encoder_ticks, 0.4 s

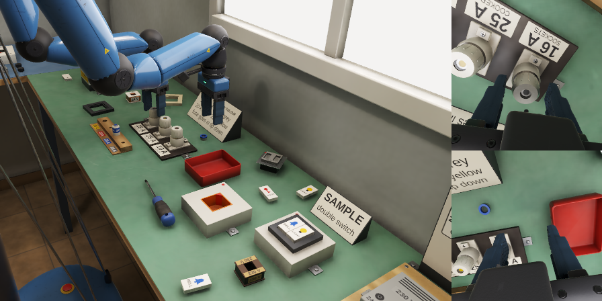R joints -15 18 82 0 -100 15, 534 -95 124, 0 0 -100, 0 -100 0, 53. L joints -12 4 91 0 -95 -151, 453 139 66, 0 0 -100, -31 95 0, 53. Torso joints 845. Base. Camera -29 -1013 635, 48 72 -50, 84 -54 4
1878,2257,2981,2048,910,2220,53,1917,2091,3084,2049,971,334,53,845,0,0,2048

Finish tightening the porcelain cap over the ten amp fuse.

1878,2257,2981,2048,909,2221,53,1939,2077,3237,2047,829,660,53,845,0,0,2048
